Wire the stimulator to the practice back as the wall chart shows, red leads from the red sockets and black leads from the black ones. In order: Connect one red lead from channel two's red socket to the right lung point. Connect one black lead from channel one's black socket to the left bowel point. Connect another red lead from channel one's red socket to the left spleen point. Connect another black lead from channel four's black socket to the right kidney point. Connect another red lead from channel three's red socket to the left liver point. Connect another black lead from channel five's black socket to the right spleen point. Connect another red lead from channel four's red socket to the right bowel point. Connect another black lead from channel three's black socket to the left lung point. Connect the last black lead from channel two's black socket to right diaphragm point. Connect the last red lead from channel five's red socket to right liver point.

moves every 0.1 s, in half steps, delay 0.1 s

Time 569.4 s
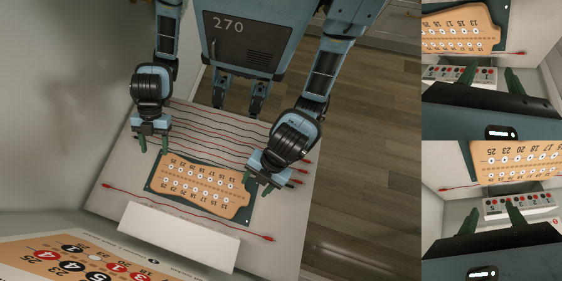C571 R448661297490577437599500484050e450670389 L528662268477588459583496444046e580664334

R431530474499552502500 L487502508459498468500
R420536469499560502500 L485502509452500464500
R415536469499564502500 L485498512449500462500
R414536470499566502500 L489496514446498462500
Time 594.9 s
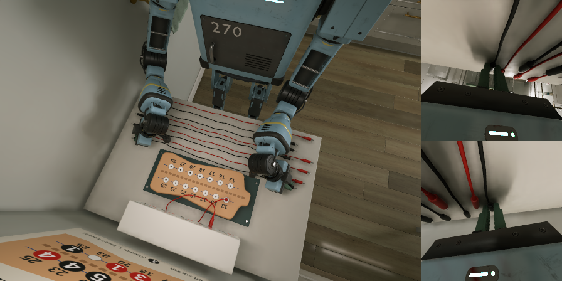C571 R412708328436577504494500400011e436671402 L571707274562575475538500592010e573674356

R513470487480502490500 L471458486500522500500
R526462479467502481500 L447448480500538500500
R537466469455502471500e510506528 L426444471499554502500
R544466462449502462500 L412446467499562502500
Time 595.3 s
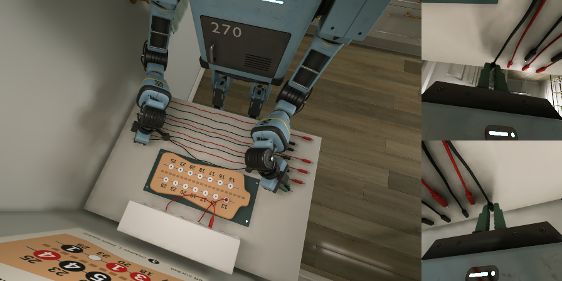C571 R417701323448584486491478403011e438672406 L560696269552575458562500578010e572674355

R545466460449502457500 L405448467500566500500
R548464460453504455500 L402450467500568500500e506494473
R548460460458506451500 L402450467500568500500e505490463
R549458458464508445500 L399456468500568500500e502488461
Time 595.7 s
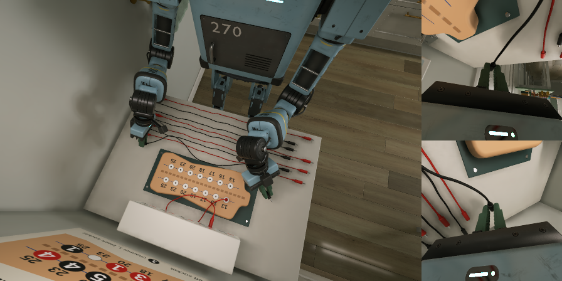C571 R427692314478587456474451417011e444674410 L539684262525574438593500538010e573672349

R549456458469510442500 L398460470502566501500
R551454459477512440500e536506466 L400464471502566501500
R553452458484514437500e535500454 L400466471499566502500
R555454459492514435500 L413482469499556502500
